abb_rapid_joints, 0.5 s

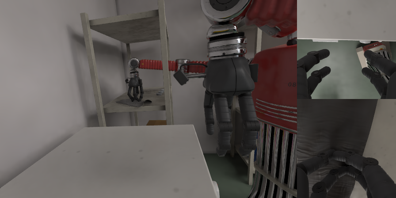R joints 108 44 -90 44 -90 99 -40, 659 -500 916, 0 0 -100, -78 -63 -1, 0, tips 18 -25 145, 18 -14 136, -18 5 146, -18 -5 146. L joints 114 41 -88 81 -81 104 -71, 598 266 982, 0 0 -100, -37 -93 0, 61, tips 18 39 147, 18 -38 147, -18 -38 147, -18 38 147. Torso joints 296. Camera 790 500 1130, -20 -96 -21, -97 22 -9
T_ROB_R: MoveAbsJ [108.0,44.1,-89.6,43.5,-90.3,98.6,-39.6], vmax, fine, tool0;
T_ROB_R: g_MoveTo 0.0;
T_ROB_R: Set_thumb [18.4,-24.6,144.6];
T_ROB_R: Set_index [18.4,-14.5,136.3];
T_ROB_R: Set_middle [-18.4,4.6,146.0];
T_ROB_R: Set_ring [-18.4,-5.0,146.2];
T_ROB_L: MoveAbsJ [114.3,40.8,-87.5,80.6,-80.6,104.1,-70.7], vmax, fine, tool0;
T_ROB_L: g_MoveTo 61.3;
T_ROB_L: Set_thumb [18.4,38.8,146.8];
T_ROB_L: Set_index [18.4,-38.4,146.9];
T_ROB_L: Set_middle [-18.4,-38.4,146.9];
T_ROB_L: Set_ring [-18.4,38.5,146.8];
Set_torso [295.9];

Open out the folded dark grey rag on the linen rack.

T_ROB_R: MoveAbsJ [107.9,45.5,-89.6,45.1,-90.3,98.7,-39.4], vmax, fine, tool0;
T_ROB_R: g_MoveTo 22.6;
T_ROB_R: Set_thumb [18.4,-20.3,146.8];
T_ROB_R: Set_index [18.4,18.9,146.5];
T_ROB_R: Set_middle [-18.4,17.9,146.4];
T_ROB_R: Set_ring [-18.4,-21.0,146.3];
T_ROB_L: MoveAbsJ [114.3,40.7,-87.5,80.5,-80.6,104.1,-70.7], vmax, fine, tool0;
T_ROB_L: g_MoveTo 61.4;
T_ROB_L: Set_thumb [18.4,38.8,146.9];
T_ROB_L: Set_index [18.4,-38.8,146.9];
T_ROB_L: Set_middle [-18.4,-38.8,146.9];
T_ROB_L: Set_ring [-18.4,38.8,146.9];
